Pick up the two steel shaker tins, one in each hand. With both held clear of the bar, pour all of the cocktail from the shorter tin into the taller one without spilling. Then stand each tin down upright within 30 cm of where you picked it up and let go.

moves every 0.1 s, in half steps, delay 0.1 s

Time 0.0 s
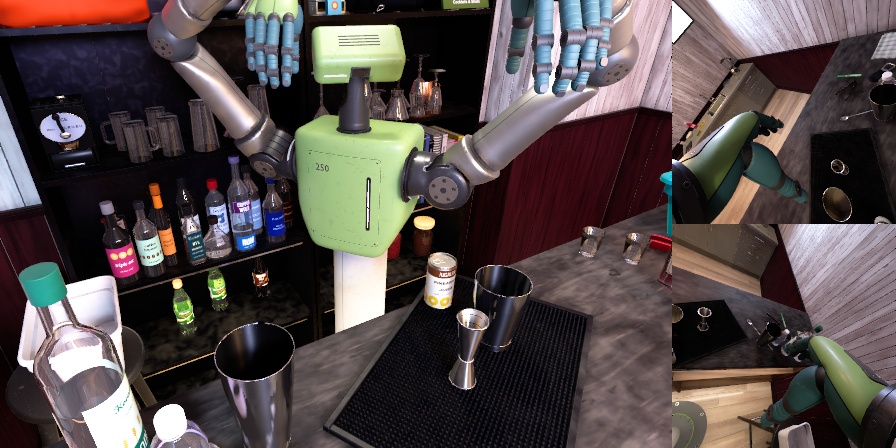C529 R482527427500600500491500400096t515488623i521606624m504606625r487607622l472604602e418518490 L554520371499600500508500600096t515512623i521394624m504394625r487393622l472396602e611524433

hold
R499502497500500496500 L504506502503500499500
R495508491502502492500 L511512505507500499500
R490516484501504483500 L524526509516502499500
R485522475503506475500 L537540515523502498500
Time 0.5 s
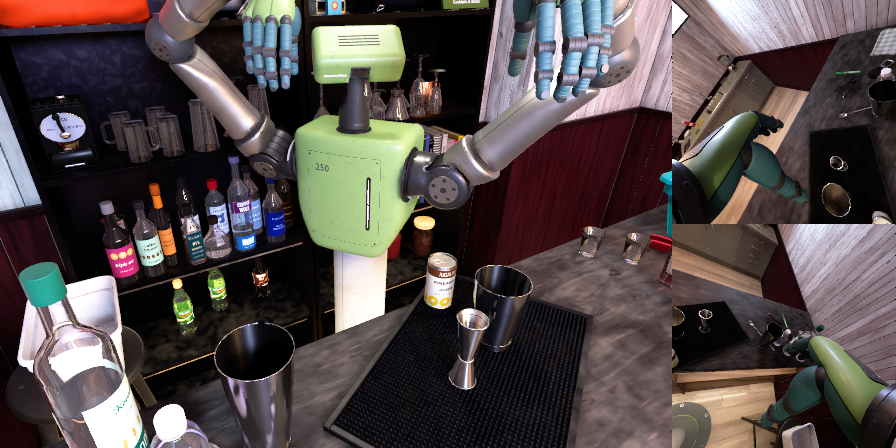C529 R482529426505600501490501401096t515488623i521606624m504606625r487607622l472604602e417519490 L556521372500600504508496600096t515512623i521394624m504394625r487393622l472396602e612525433

R483526470504508469500 L542548518527502495500
R482528469503508466500 L544548519529502496500
R482530469503508466500 L544550519530502497500e522518506
R482530469505508467500 L544552519531502495500e519508520
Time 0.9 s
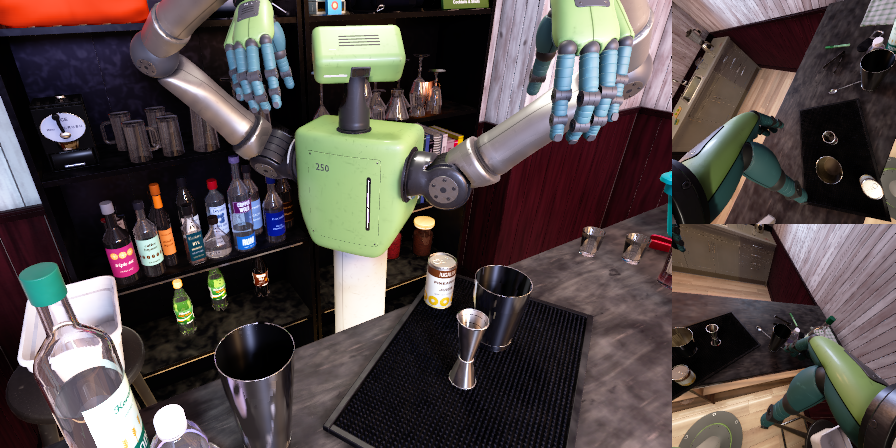C529 R479534420528596502485507401096t515488623i521606624m504606625r487607622l472604602e408526487 L565532376502597524510476596096t515512623i521394624m504394625r487393622l472396602e617530431

R482530469505508467500 L545550522531502495500e517504524
R482530469503508466500 L545552522531504495500e517506524
R483530470502508468500 L544550519529504496500e516504523
R483530470504508469500 L544550519527502495500e511502523
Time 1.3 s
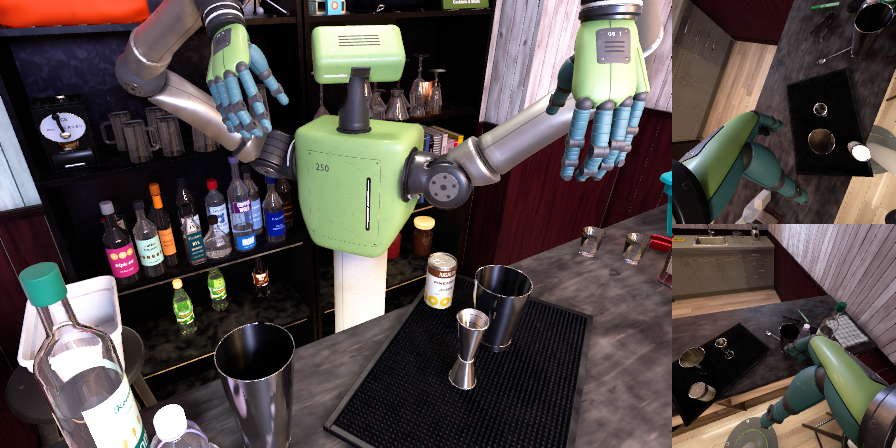C529 R476541413552586503482514403096t515488623i521606624m504606625r487607622l472604602e399535486 L575543382506589546511454588096t515512623i521394624m504394625r487393622l472396602e622532435

R485526475504508473500 L537542515524502496500e508500520
R491518482501506480500 L526528510517502497500e503498512
R495508491 L514516507510500498500e501500507
R499502497499500497500
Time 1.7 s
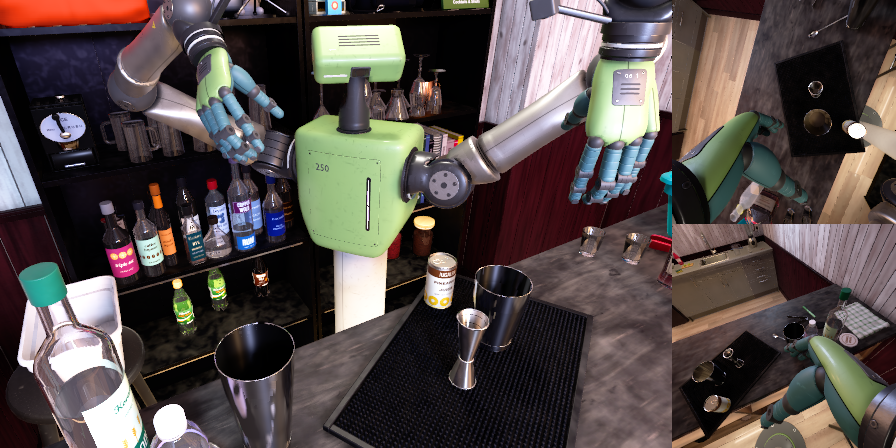C529 R474545408566575501480519404096t515488623i521606624m504606625r487607622l472604602e393543486 L582551385509580559511440579096t515512623i521394624m504394625r487393622l472396602e624532439

hold
hold
R498502499
R496512494498504499500 L501508498498500504500e506504505
R493524488497510496500 L503520495496500509500e512508512
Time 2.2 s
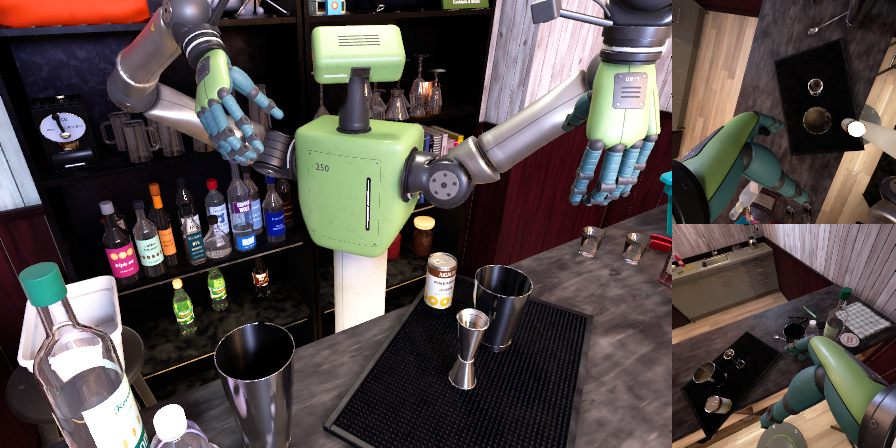C529 R474546407566575501480518404096t515488623i521606624m504606625r487607622l472604602e392544486 L582551386508580560511440579096t515512623i521394624m504394625r487393622l472396602e624533440

R485546475492516494500 L506536492493500514500e527524517
R481564462487524494500 L509548491490500522500e543548512
R479576457486528493500 L511556490490500526500
R481578456484530492500e487516514 L511558492489500528500
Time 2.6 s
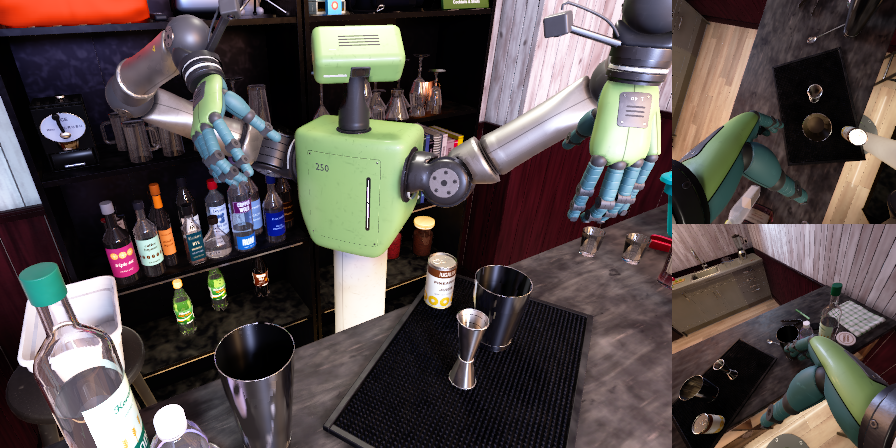C529 R470557401568572486467513406096t515488623i521606624m504606625r487607622l472604602e389549489 L583560384498584555518446582096t515512623i521394624m504394625r487393622l472396602e633542442

R480578453485532490500e492512507 L508558493489500528500
R484574455485530490500 L508554493489498528500
R488572456484530492500 L508552493489498528500
R490568460484532492500 L505550494490500526500e531580515
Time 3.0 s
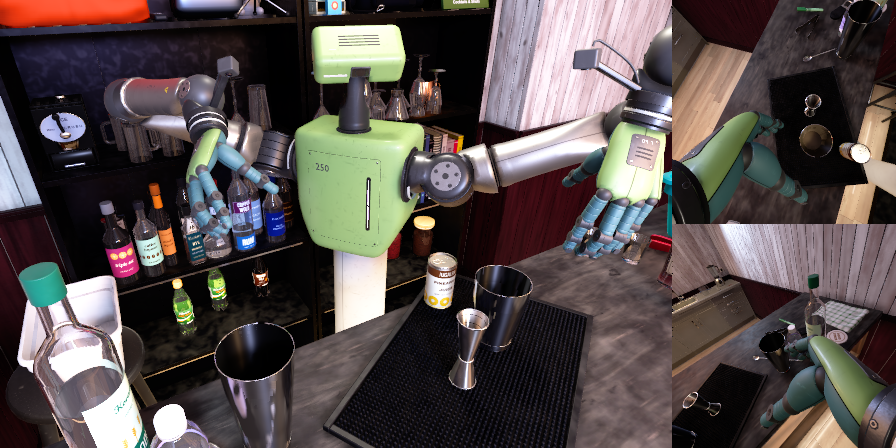C529 R467571391568565465450506414096t515488623i521606624m504606625r487607622l472604602e387551489 L584571382481585549527457586096t515512623i521394624m504394625r487393622l472396602e642559442

R493568459485532490500 L504548497490502526500
R496564458485532490500 L503544499489500528500e520540547
R497560459484532492500 L503540499491500529500e515530552
R501558461484530492500e511554430 L504540500491500529500
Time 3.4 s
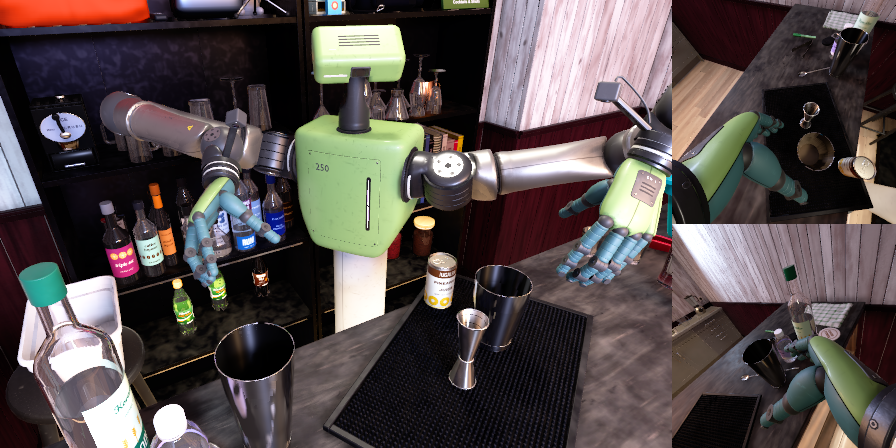C529 R465586381561556443431501427096t515488623i521606624m504606625r487607622l472604602e388557481 L584581381464583542535470589096t515512623i521394624m504394625r487393622l472396602e647573448

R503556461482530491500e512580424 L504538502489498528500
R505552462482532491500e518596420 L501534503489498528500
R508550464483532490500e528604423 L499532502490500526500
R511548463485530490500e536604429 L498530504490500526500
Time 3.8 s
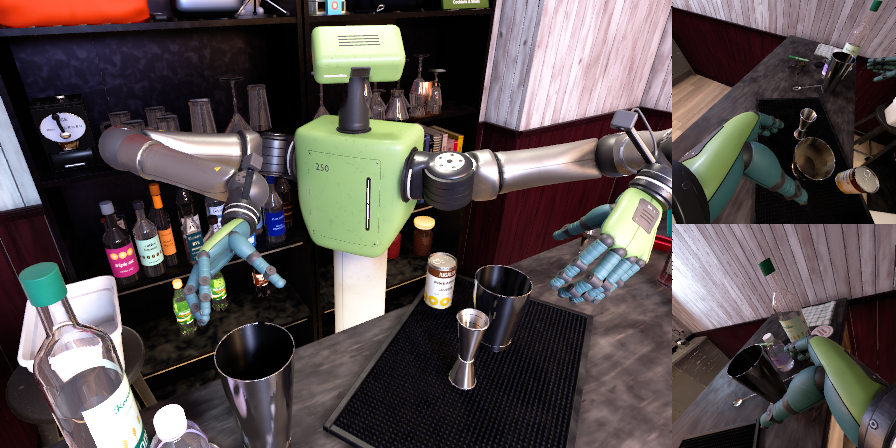C529 R465598372548544424416497445096t515488623i521606624m504606625r487607622l472604602e391573465 L584589381446576536540485591096t515512623i521394624m504394625r487393622l472396602e649577460

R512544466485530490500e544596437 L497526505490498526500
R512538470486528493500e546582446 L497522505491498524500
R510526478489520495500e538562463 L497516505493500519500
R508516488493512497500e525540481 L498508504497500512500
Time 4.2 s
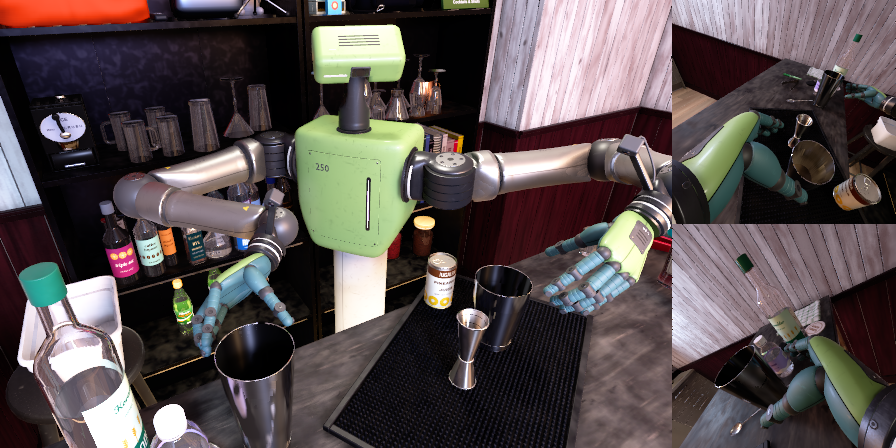C529 R467607365532532411406498465096t515488623i521606624m504606625r487607622l472604602e400593451 L583595381432567530540500591096t515512623i521394624m504394625r487393622l472396602e650583468

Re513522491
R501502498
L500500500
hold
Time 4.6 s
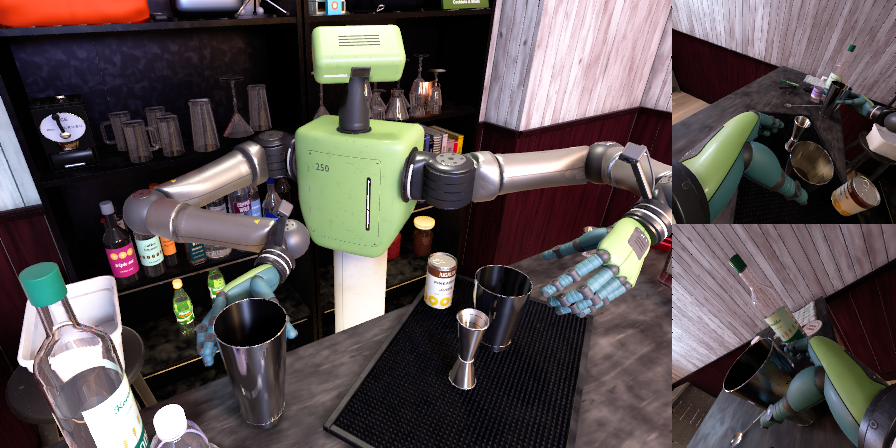C529 R468609363528529408405498470096t515488623i521606624m504606625r487607622l472604602e403599448 L582595382429564529540504591096t515512623i521394624m504394625r487393622l472396602e650585469

hold
R500504500 L496510503501498503500
R499510502498500499500e501522503 L492522507504494506500
R499518502496500498500e500538504 L485538513506488512500
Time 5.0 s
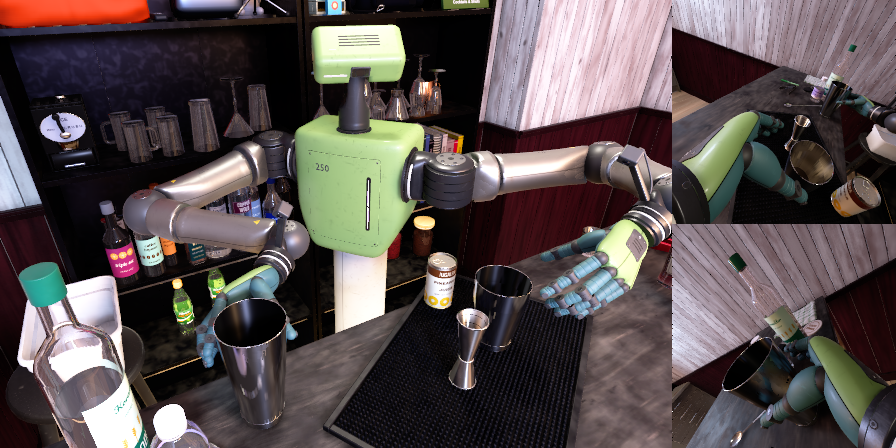C529 R468609363528529408405498470096t515488623i521606624m504606625r487607622l472604602e403599448 L582597382427563528539504592096t515512623i521394624m504394625r487393622l472396602e650585470

R499524502495500497500e501542507 L478552518507482517500e496526545
R501528494493500497500e506550505 L472562522508478521500e494542550
R504530487493500497500e513558504 L466564519507478523500e493538548
R507532481495500497500e519560502 L465560517508480521500e492528540
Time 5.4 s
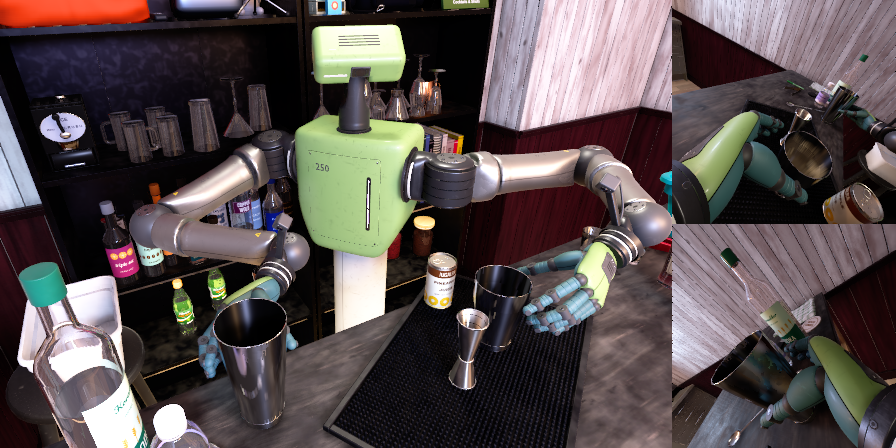C529 R468615362529524407404499470096t515488623i521606624m504606625r487607622l472604602e403608450 L576608386416550521526503597096t515512623i521394624m504394625r487393622l472396602e649590478

R509528477496500500500e521554501 L468552516505482518500
R509524477496500500500e520544501 L472542511502484514500
R507518481496500498500e518534500 L476532508502488510500
R504514487e515526501 L484520506503492508500
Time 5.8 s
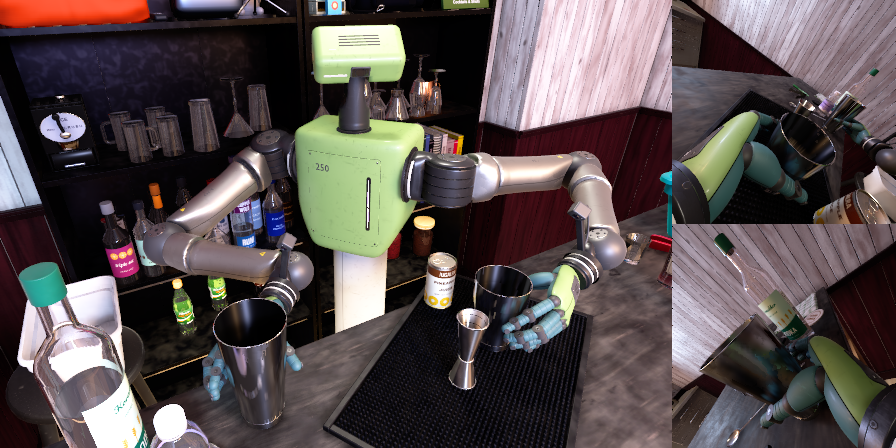C529 R470621357529521407405499470096t515488623i521606624m504606625r487607622l472604602e408621450 L568619388408538510512502599096t515512623i521394624m504394625r487393622l472396602e647597486

R503508490498500499500e511522501 L489512504
hold
L498502499500500500500
hold
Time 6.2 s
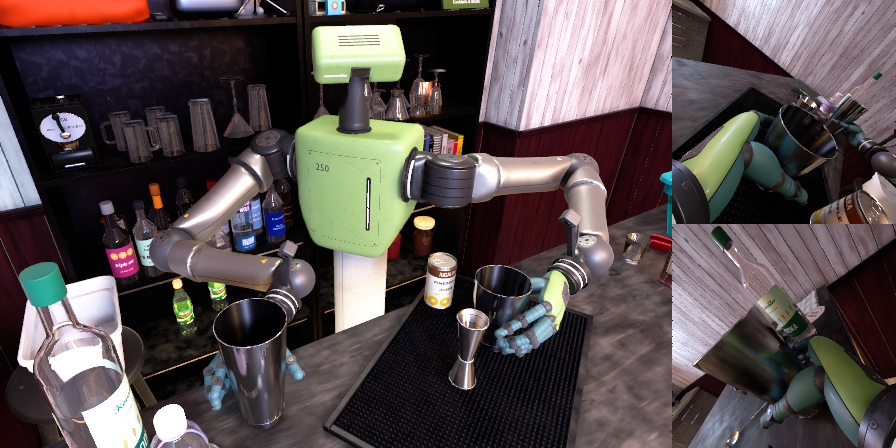C529 R470622356529520406405499470096t515488623i521606624m504606625r487607622l472604602e410624450 L567621389407535509510502599096t515512623i521394624m504394625r487393622l472396602e647598487

hold
Rt500502501i500498501m500497500r500497500l500498501 Lt500498501i500502501m500503500r500503500l500502501
Rt500505501i500495501m500495500r500495500l500497502 Lt500496501i500505501m500505500r500505500l500503502
Rt500504501m500495500r500495500 Lt500496501m500505500r500505500
Rt500506501i500494500m500495500r500495500 Lt500494501i500506500m500505500r500505500
Rt500506500i500495500m500495500r500495500l500497502 Lt500494500i500505500m500505500r500505500l500503502
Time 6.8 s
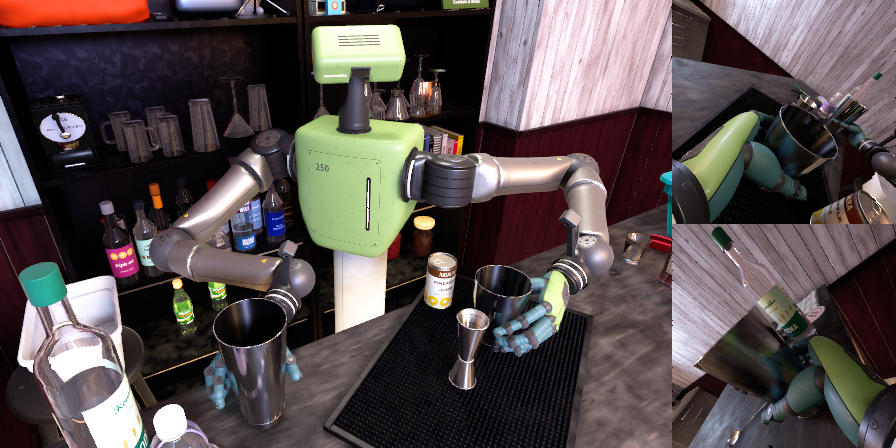C529 R470622356529520406405499470094t515492624i521600625m504601625r488602622l472602604e410624450 L567621389407535509510502599094t515508624i521400625m504399625r488398622l472398604e647598486

Ri500495500m500495500r500495500l500496502 Lt500495500i500505500m500505500r500505500l500504502
Rt500504500i500495500m500495500r500495500 Lt500496500i500505500m500505500r500505500
Rt500505500i500495500m500495500r500495500 Lt500495500i500505500m500505500r500505500l500502501
Rt500506500i500495500m500495500r500495500l501498501 Lt500495500i500505500m500505500r500505500l500502501
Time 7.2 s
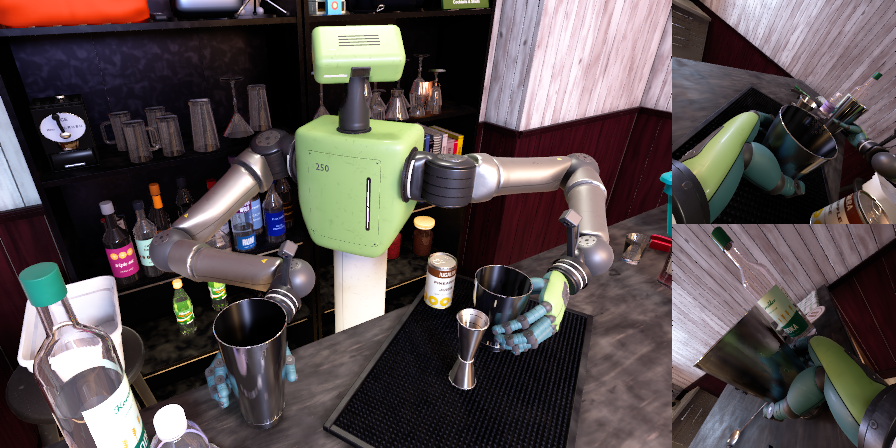C529 R470622356529520406405499470081t515499624i521593625m504595625r488595622l472598606e410624450 L567621389407535509510502599081t515502624i521407625m504405625r488405622l472402606e647598486

Rt500501500i500495500m500495500r500495500 Lt500495500i500505500m500505500r500505500
Rt500498500i500495500m500495500r500495500l500498501 Lt500501500i500505500m500505500r500505500l500503501
Ri500495500m500495500r500495500l500496502 Li500505500m500505500r500505500l501504502
Ri500501500m500495500r500495500 Li500500501m500505500r500505500
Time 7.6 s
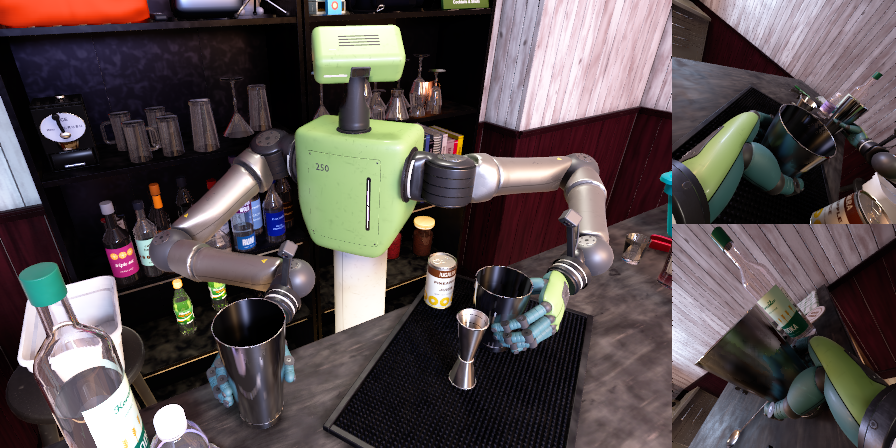C529 R470622356529520406405499470073t515500624i521588625m504589625r488589622l472596607e410624450 L567621389407535509510502599073t515499624i521411625m504411625r488411622l472405607e647598486

Ri500502500m500495500r500495500l500496502 Li500499500m500505500r500505500l500505502
Rm500495500r500495500l500496501 Lm500501500r500505500l500509501
Rt500504500i500498500m500499500l500495501 Lt500492501i500504500m500501500r500503500l500508501
Rt500512501i500493500m500499500r500499500l500493500 Lt500483501i500508500m500502500r500501500
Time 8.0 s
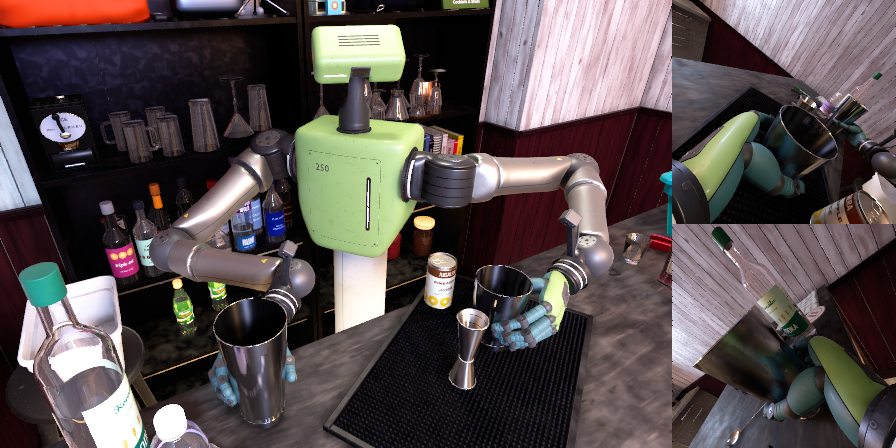C529 R470622356529520406405499470073t515498624i521589625m504584625r488583622l473588609e410624450 L567621389407535509510502599073t515501624i521411625m504414625r488416622l473414609e647598486

Rt501520501i500490500m500498500r500499500 Lt501477500i500511500m500504499r500502500
Rt501521500i500491500m500495499r500498500 Lt500480500m500505499
Rt501520500i500490500m500493499 Li500510500m500506499l500501500
Rt500519500i500489500l500499500
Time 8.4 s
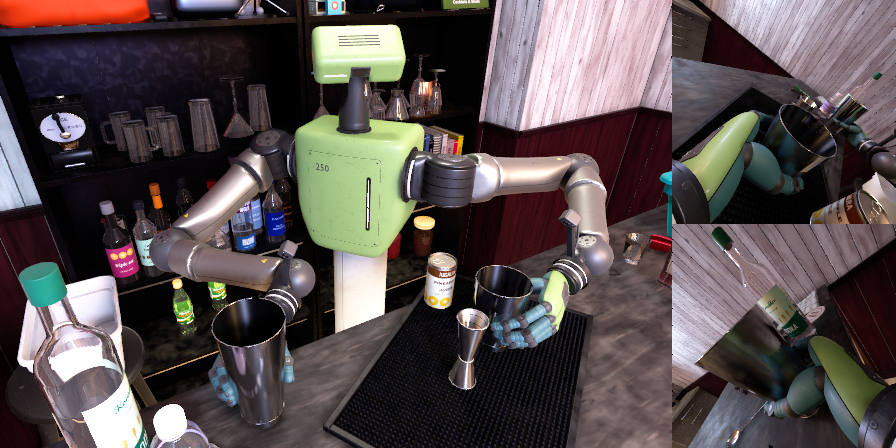C529 R470622356529520406405499470068t516503625i521586625m504585625r488585622l472583609e410624450 L567621389407535509510502599069t515497625i521413625m504414625r488415622l473416609e647598486

Rm500492499r500496500
hold
L500498500
R500498500e504508502 L503492499
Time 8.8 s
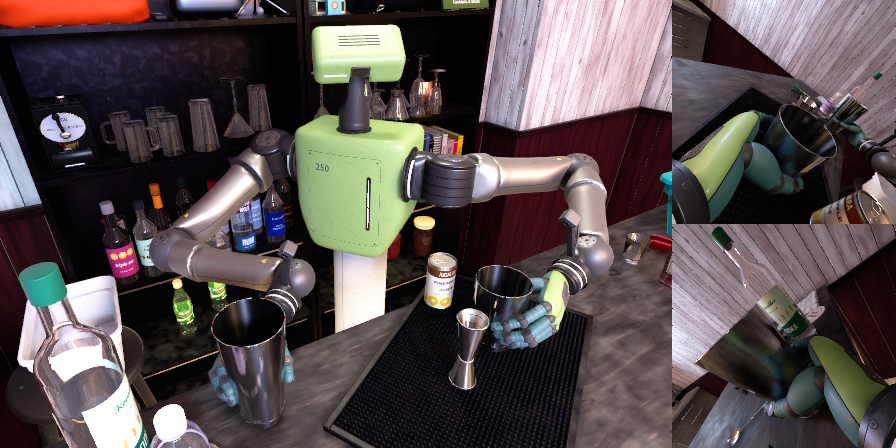C529 R470622356529520406405499470067t516503625i521586625m504585625r487584622l472582609e410624450 L567621389407535509510502599069t515497625i521413626m504414625r488415622l473417609e647598486

R502494501e507516503 L503482499
R504488502e508516502 L504466495e499496502
R507482503e509512500 L503448493e501500498
R514476507500498500500e513516500 L506430487e503496490
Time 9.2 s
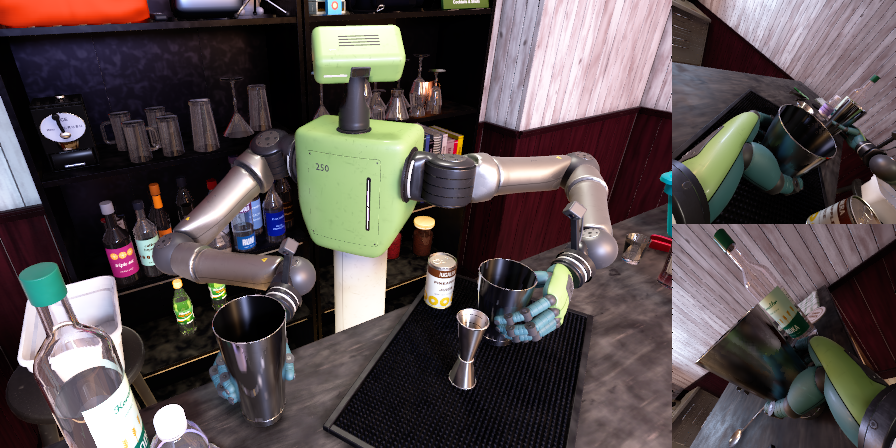C529 R471620356529520406405499470067t515503625i521586625m504585625r487584622l472582609e411626451 L567615388407536509510502599069t515497625i521413625m504414625r487415622l473417609e647597487

R522472510500494500500e517524501 L505418480e507500477
R532470516498490499500e523532502 L503412470500502500500e511494459
R545468522498486499500e522526500 L500410462498504499500
R560470528500480500500e517508493 L493416455495506497500
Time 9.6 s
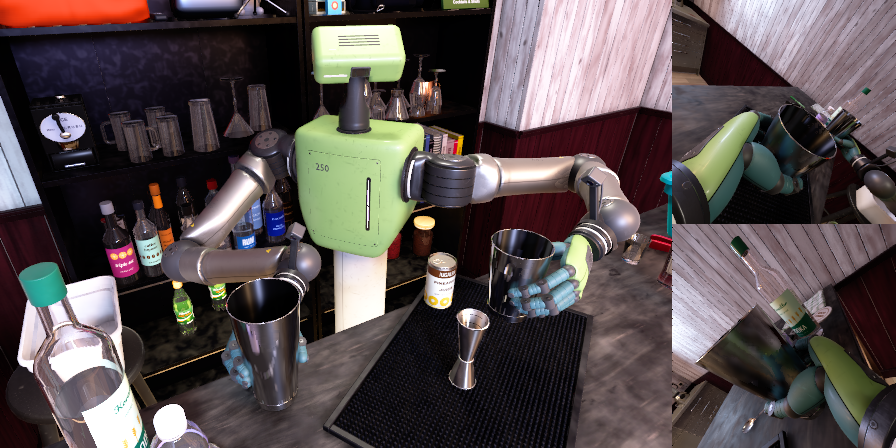C529 R477614359534520408406499465067t515503625i521586625m504585625r487584622l472582609e414631451 L568597383407536510511502599069t515497625i521413625m504414625r487415622l473417609e648596481

R572472534500474500500e512496488 L487422447489508495500
R579478538500470500500e511494487 L485438448487510494500
R581480539500470500500e512494488 L481452451484510492500
R583482540499470502500e516494485 L479464457483508490500
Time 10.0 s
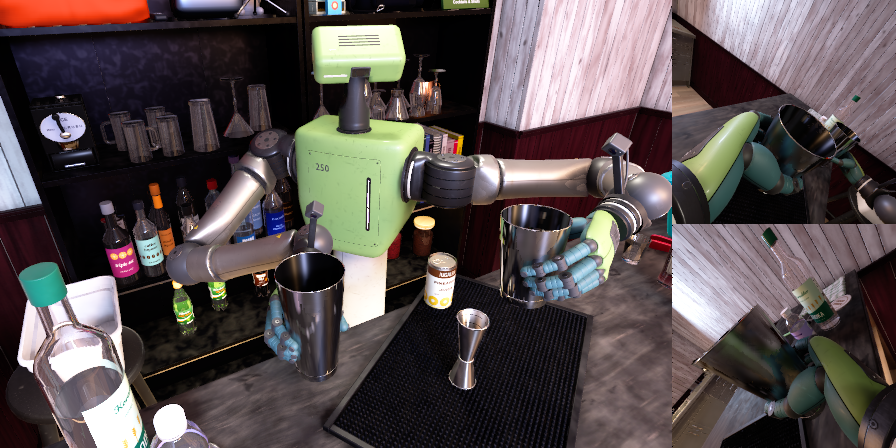C529 R494609367552520417415499447067t515503625i521586625m504585625r487584622l472582609e418632449 L566582372410541513518509598069t515497625i521413625m504414625r487415622l473417609e650591464

R583486540500470500500e516494485 L479472461483508490500t502482500
R584486542500468500500e519494484 L478478467482508491500
R585488540500468500500e521494484 L475482473480508491500
R583488540500470500500t499519500e524492483 L476484480478508490500
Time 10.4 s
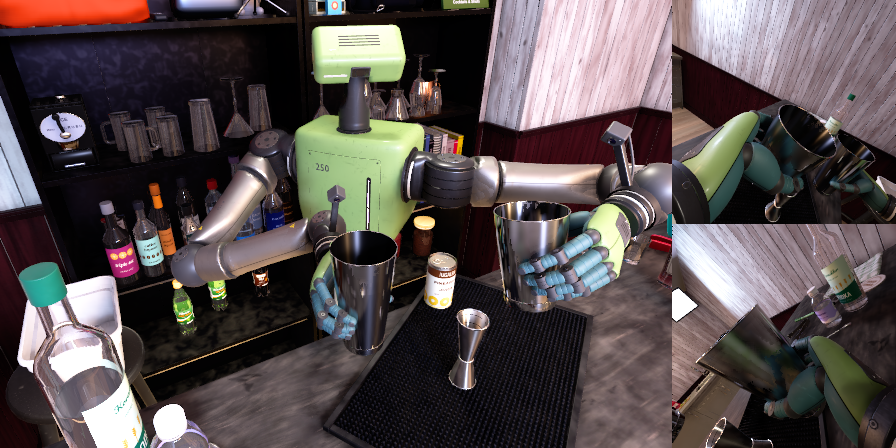C529 R513606376569520431429499429067t515503625i521586625m504585625r487584622l472582609e422631446 L561577364414550512526520595069t515497625i521413625m504414625r487415622l473417609e650590450

R583486540500470500500e527492482 L475484488478510490500
R584486542500468500500e527490480 L476482500477508489500
R580486541500470500500e530488479 L476482508474508490500
R571484536500474500500e529488481 L479482516476508491500
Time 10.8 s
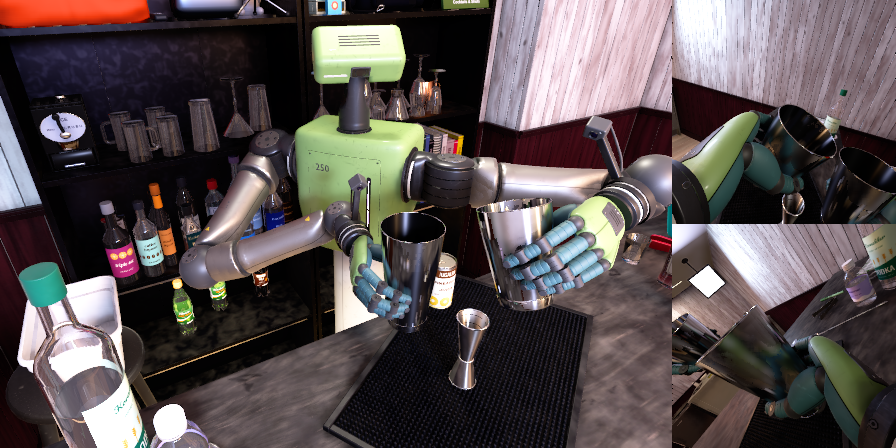C529 R532603385583520448447499415067t514503625i521586626m504585625r487584622l472582609e428629442 L556574362420559509534534588069t516497625i521413625m504414625r487415622l473417609e648590442

R560486528500480500500e527486482 L483482523479506492500
R540490519500486500500e514480485 L488486521486504493500
R523492511500492500500e503478488 L493490514491502496500
R509496504500496500500 L497496507
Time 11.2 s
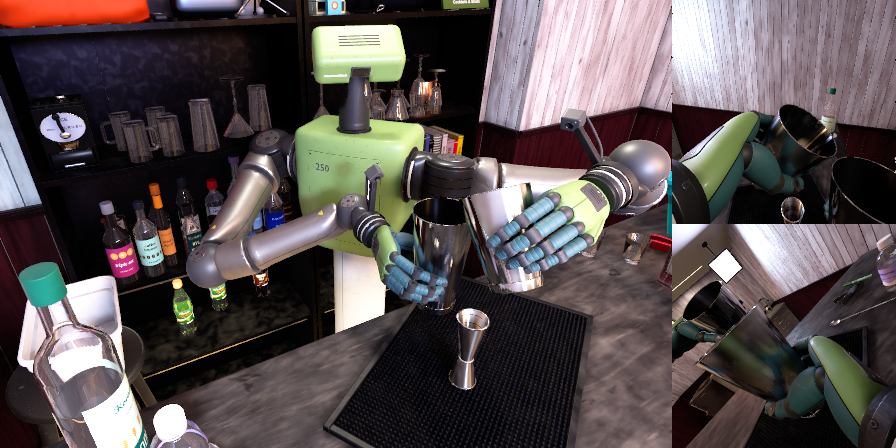C529 R543600391590519460459499409067t514503625i521585626m504585625r487584622l472582609e433626438 L553571366423564503540543581069t516497625i521413625m504414625r487415622l473417609e648590441

hold
R500500500
hold
L500498500498500499500t500482500
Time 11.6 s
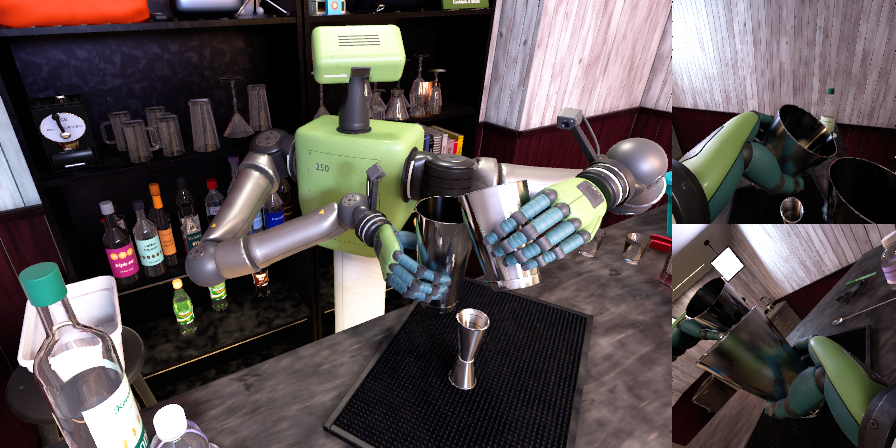C529 R544600392590519461460499408067t514503625i521585626m504585625r487584622l472582609e433624437 L552571366424564503540544580069t516497625i521413625m504414625r487415622l473417609e648590442

L499496502495500497500
Rt501519500i499490500 L497494505488500497500
L495490511479500492500
L492488516470500488500
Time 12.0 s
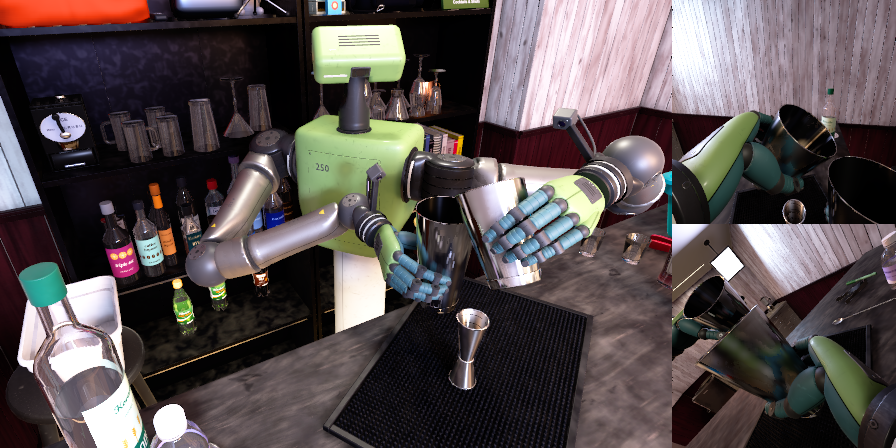C529 R544600392590519461460499408067t514503625i520586626m504585625r487584622l472582609e433625437 L552570367425566499541548578069t516497625i521413625m504414625r487415622l473417609e648590442

L491486518467500486500
L493484519465500485500
L495484515467500486500
L495486511470500488500
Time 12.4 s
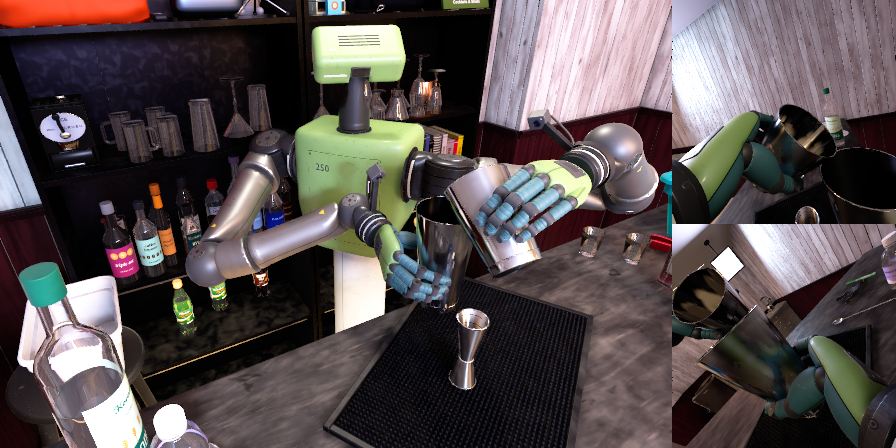C529 R544600392590519461460499408067t515503625i520586626m504585625r487584622l472582609e433625437 L550567370433571479547563562069t516497625i521413625m504414625r487415622l473417609e648591444

L496488509474502490500t499482500
L498488508477502491500
L498488508479500492500
L497490505479500492500
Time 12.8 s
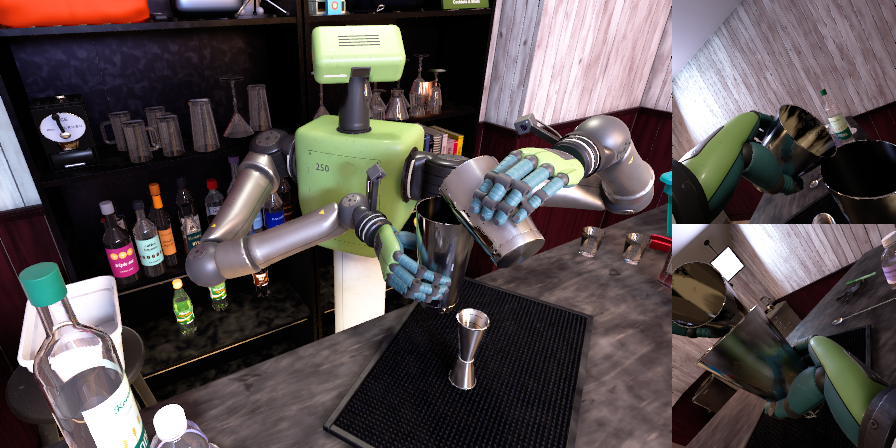C529 R544600392590519461460499408067t515503625i520586626m504585625r487584622l472582609e433625437 L550565371438571468552569551069t515497625i521413626m504414625r487415622l473417609e649591445

L497492505481500493500
L498492504481500493500
L499490506481500493500
L499490506479500492500t500480499
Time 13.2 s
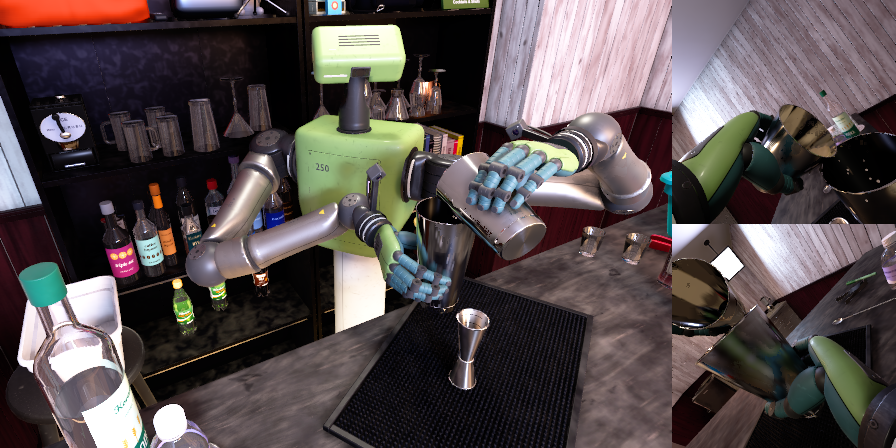C529 R544600392590519461460499408067t515503625i520586626m504585625r487584622l472582609e433625437 L550563372442569457556572540069t515497625i521413626m504414625r487415622l473417609e649591446

L497492505479500492500
L497492505481500493500
L497490505482500491500i500511499m500507499l500501500
L498490508482500491500
